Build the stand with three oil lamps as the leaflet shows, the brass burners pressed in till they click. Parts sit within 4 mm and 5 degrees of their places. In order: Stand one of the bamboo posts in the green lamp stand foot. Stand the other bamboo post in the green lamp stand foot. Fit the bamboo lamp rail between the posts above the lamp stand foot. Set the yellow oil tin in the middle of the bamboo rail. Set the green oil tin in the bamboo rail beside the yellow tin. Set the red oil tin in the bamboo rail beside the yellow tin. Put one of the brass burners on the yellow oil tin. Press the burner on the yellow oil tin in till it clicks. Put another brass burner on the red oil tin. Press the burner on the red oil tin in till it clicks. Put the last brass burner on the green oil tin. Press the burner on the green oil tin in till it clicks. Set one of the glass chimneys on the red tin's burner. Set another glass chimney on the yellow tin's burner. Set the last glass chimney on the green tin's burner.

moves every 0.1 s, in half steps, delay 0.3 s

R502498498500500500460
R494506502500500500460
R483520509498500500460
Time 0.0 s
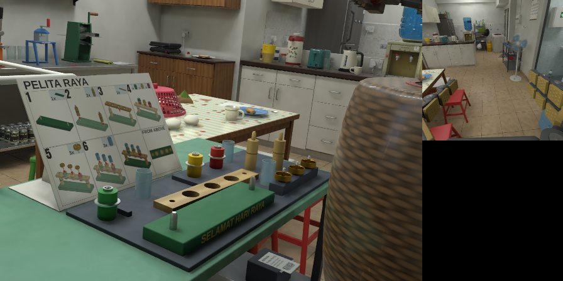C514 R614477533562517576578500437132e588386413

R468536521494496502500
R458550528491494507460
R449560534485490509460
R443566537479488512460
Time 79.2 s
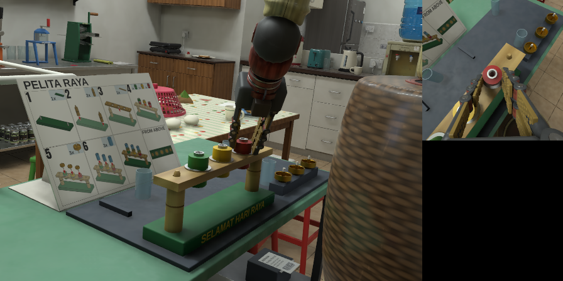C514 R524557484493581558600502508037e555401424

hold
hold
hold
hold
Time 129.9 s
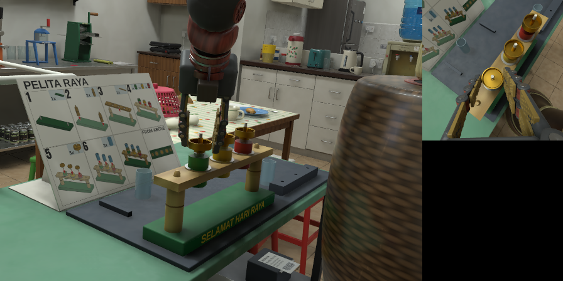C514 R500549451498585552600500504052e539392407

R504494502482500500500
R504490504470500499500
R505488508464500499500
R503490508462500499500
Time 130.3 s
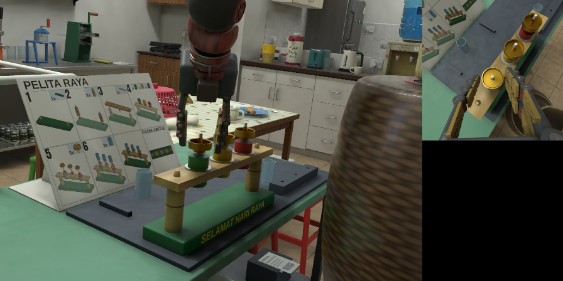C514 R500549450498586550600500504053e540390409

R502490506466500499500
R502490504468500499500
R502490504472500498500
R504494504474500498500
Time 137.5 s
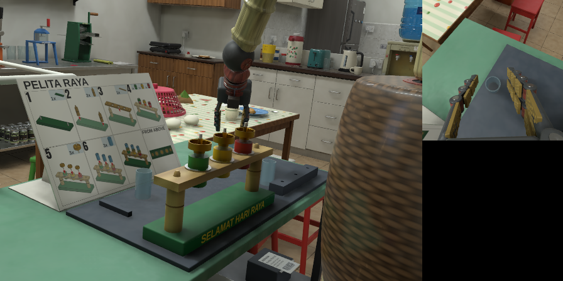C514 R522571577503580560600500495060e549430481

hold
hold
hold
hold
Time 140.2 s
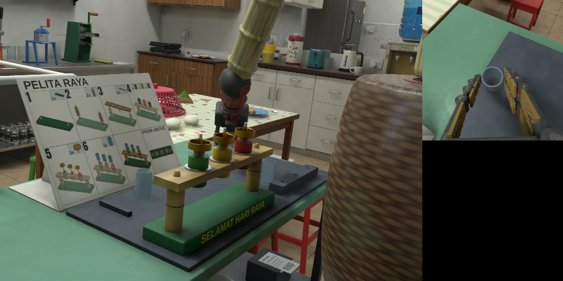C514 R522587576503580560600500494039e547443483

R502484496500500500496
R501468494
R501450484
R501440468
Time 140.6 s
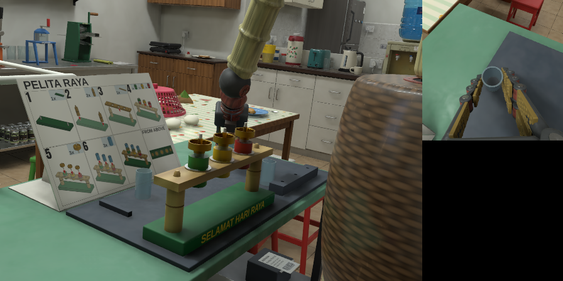C514 R521587576503580560600500494037e547443482

R503436442500498500500
R505438421
R506440409500496500500
R504442407500496498500
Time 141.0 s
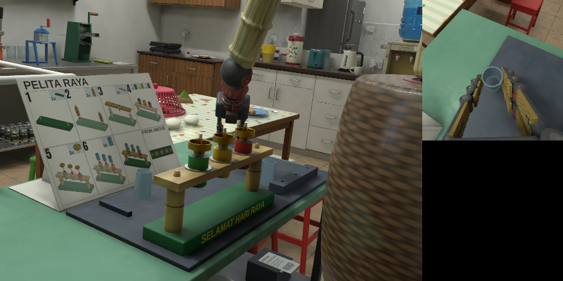C514 R521576572503580560600500495037e548431477

R504444407500496498500
R502446407498496500500
R504446409498496500500
R504444407500496500500
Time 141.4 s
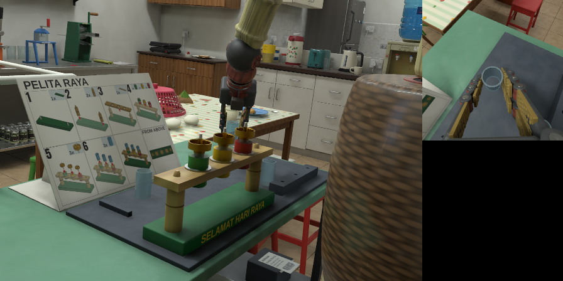C514 R522564553501579561600500498037e550417464

R506444407500496498500
R504444407498496498500
R504444409498496500500
R504446409500496500500
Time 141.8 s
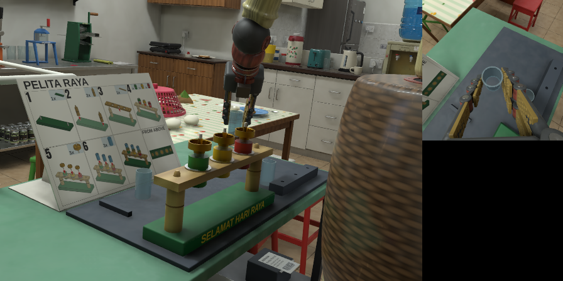C514 R523553534499579561600500501037e553404449

R504446409500496500500
R504444409498496500500
R504444409498496500500
R507448411
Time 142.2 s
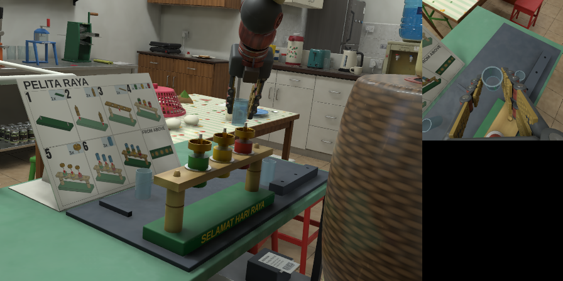C514 R523542515497579561600500504037e557392435

R505460419500498498500
R504474431
R502492452
R502506472
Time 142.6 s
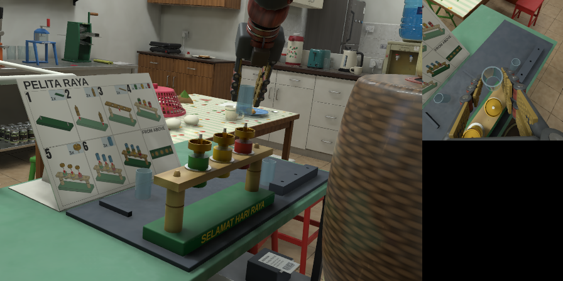C514 R524531496496579561600500507037e562381422

R503516486
R503518494
R504518498
R502514500
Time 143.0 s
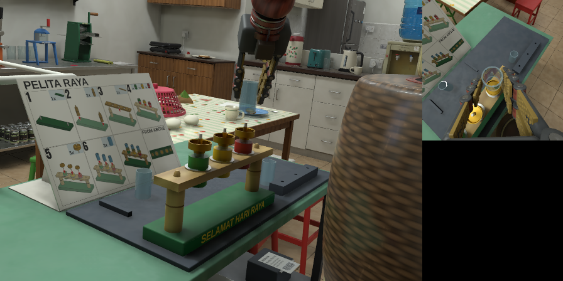C514 R524530487496579561600499507037e562380418

R502510500
R502506500
hold
R504498500
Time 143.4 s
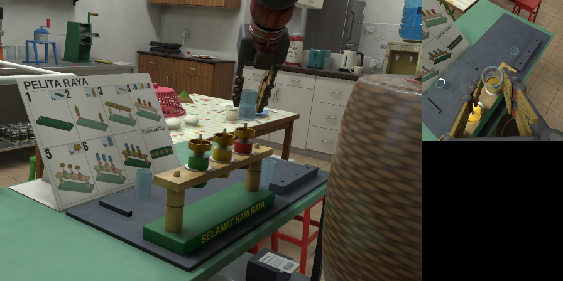C514 R524534486496580560600499507037e560383419

hold
hold
hold
hold
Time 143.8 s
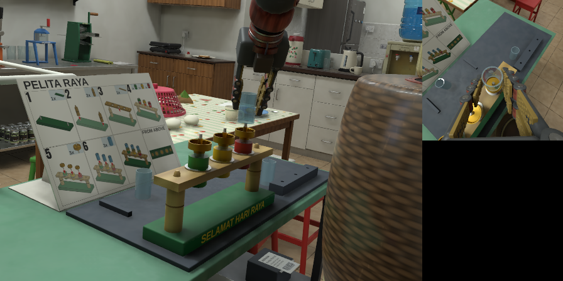C514 R524535486496580560600499507037e560384420

R504498502
R504498504
R504498504
hold
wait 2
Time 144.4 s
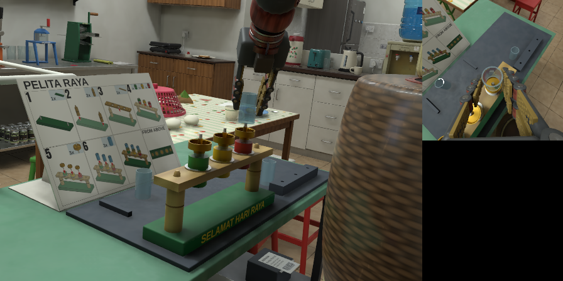C514 R524535486496580560600499507037e560384420

R502500500
R502504500
R502508498
R504508498500500502500
R504510498
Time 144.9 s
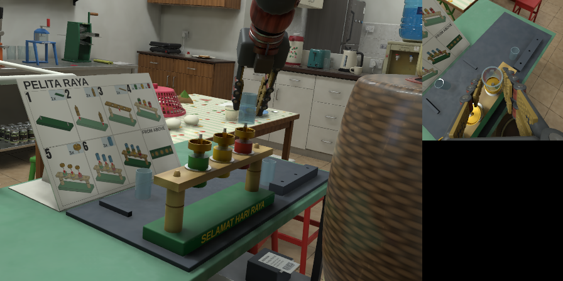C514 R524536486496580560600499507037e560385420

R504508500
R502508500
R502508500
R504508500
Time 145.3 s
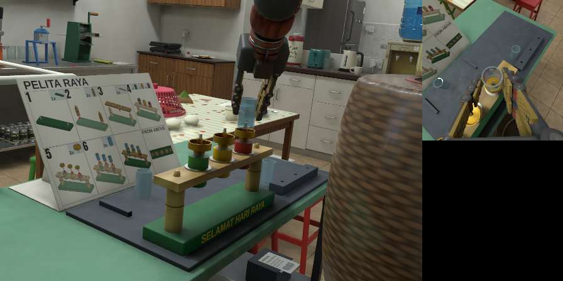C514 R524539486496580560600500507037e559387421

R504508500
R504508500
R502508500
R502506500
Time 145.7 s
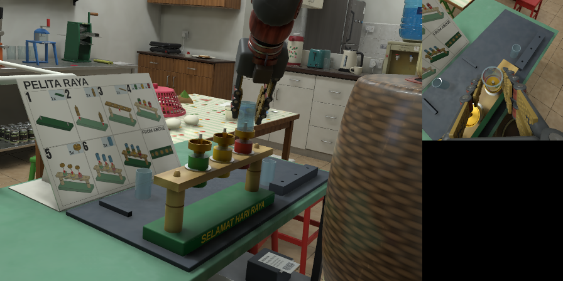C514 R524541486496580560600500507037e559389421

hold
R504498500
hold
hold
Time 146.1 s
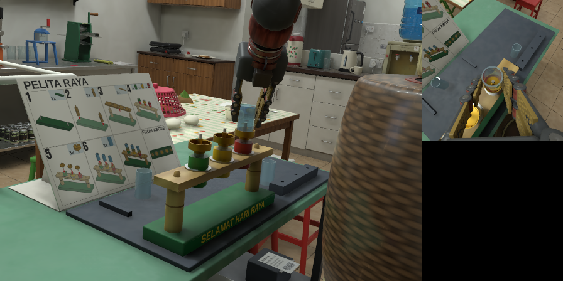C514 R524542486496579561600500507037e558390422

hold
hold
hold
R504498500498500500523
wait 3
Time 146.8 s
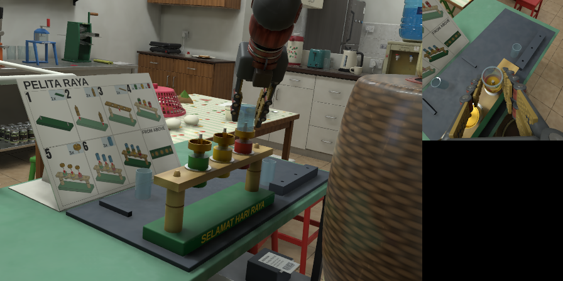C514 R524542486495579560600500507037e558389422

hold
R502496500
hold
hold
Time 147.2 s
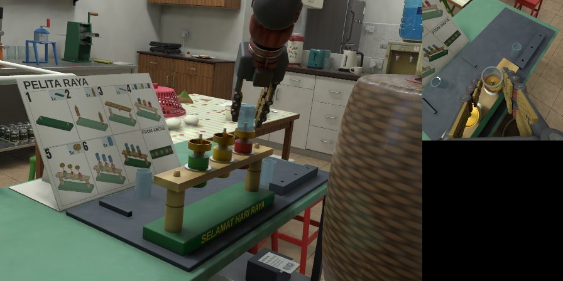C514 R524542486495580560600500507043e558389422

R502492500
R502480500
R504462502
R506442505
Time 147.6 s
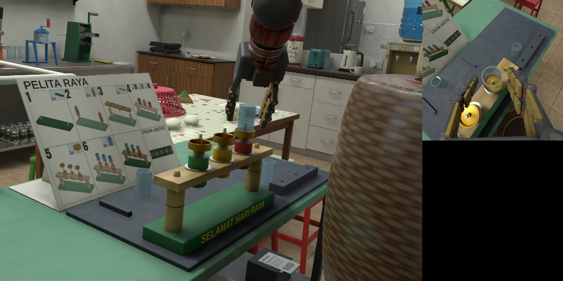C514 R524542486496580560600500507060e558389422

R509440513
R512456519
R516482527498502500500
R519502537
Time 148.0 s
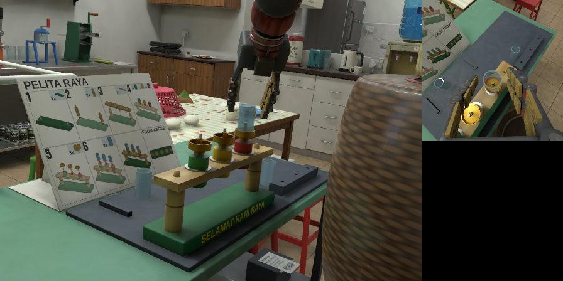C514 R525533487495580560600500507060e563381419

R526524550496504500500
R535548563492508499500
R540562575490510499500
R543568579490510501500
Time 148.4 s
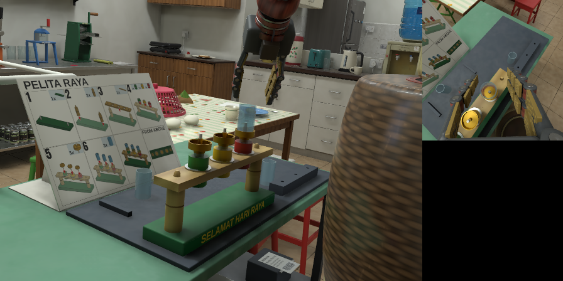C514 R528531493496581559600501507060e564382423

R543566579492510501500
R545566577492510501500
R543566577492510501500
R543566577492510501500
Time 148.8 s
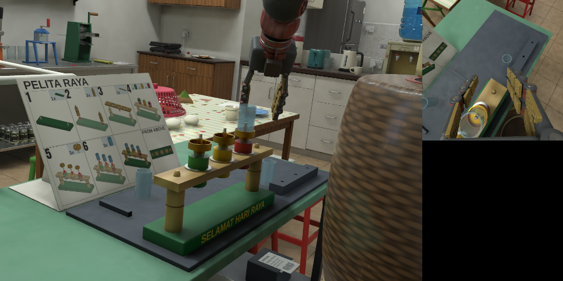C514 R536545509500585553600501500060e562392439

R536564567492510501500
R528562552494508501500
R519554533
R509542513
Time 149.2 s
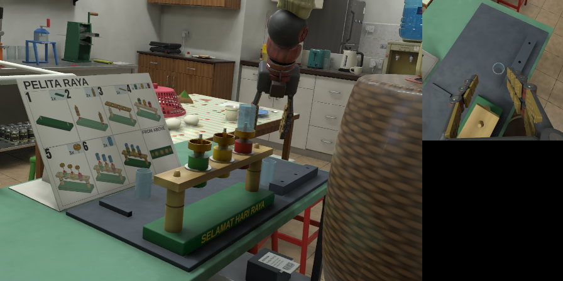C514 R545560526503589546600500492060e562404457

R502528502
R500516496
R500506498
hold
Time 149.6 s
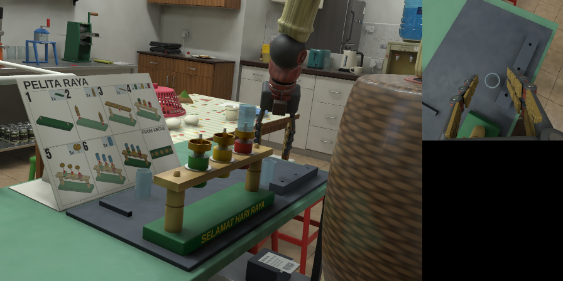C514 R548571533504590544599500490060e563413463

R500498500
hold
hold
hold
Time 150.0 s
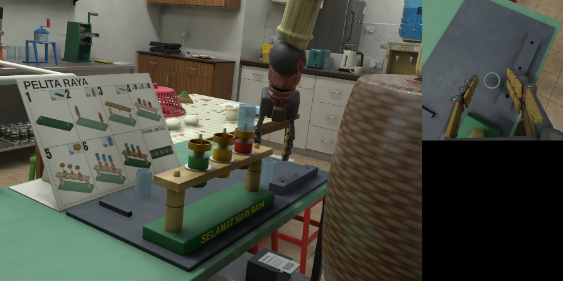C514 R548573533504589544599500490060e563415463

hold
R499494494
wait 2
R500498496
hold
